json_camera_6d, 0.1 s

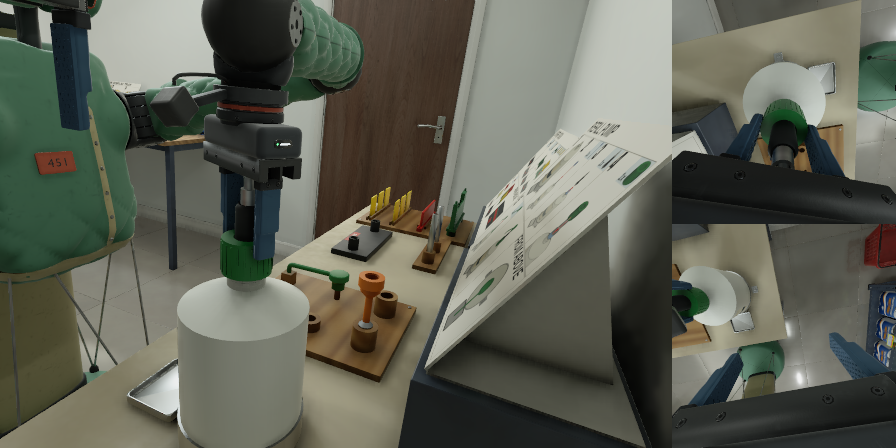R -226 -71 261, -10 94 31, -36 26 -90, 110. L -94 14 430, -9 95 31, -67 -29 69, 54. Camera 394, 10 -95 -31
{"right": {"position": [-0.226, -0.071, 0.261], "rotation": [0.927, 0.201, -0.318, -0.363, 0.258, -0.895], "gripper": 0.110}, "left": {"position": [-0.094, 0.014, 0.430], "rotation": [-0.740, 0.145, -0.657, -0.667, -0.291, 0.686], "gripper": 0.054}}

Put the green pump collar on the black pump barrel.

{"right": {"position": [-0.226, -0.070, 0.261], "rotation": [0.927, 0.200, -0.318, -0.363, 0.257, -0.896], "gripper": 0.110}, "left": {"position": [-0.094, 0.016, 0.431], "rotation": [-0.969, -0.014, -0.248, -0.230, -0.324, 0.917], "gripper": 0.049}}
